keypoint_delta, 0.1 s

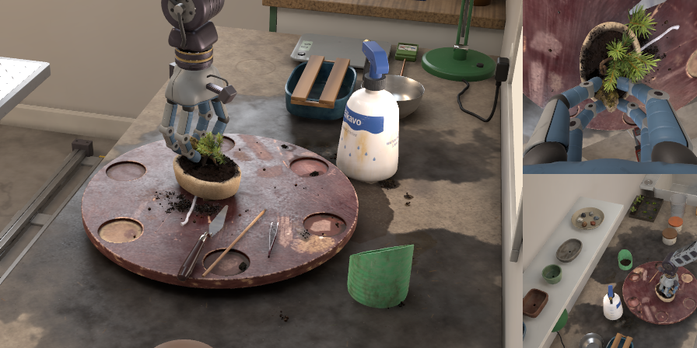R -94 688 1271, 0 100 -1, -69 -1 -72, 16, tips 19 -17 146, 18 15 146, -18 16 146, -18 -11 146. Camera 786, 1 50 86, 100 -2 0

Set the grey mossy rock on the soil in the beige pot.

R501508500490500489510501510t500512496i500483493m500482493r500518492
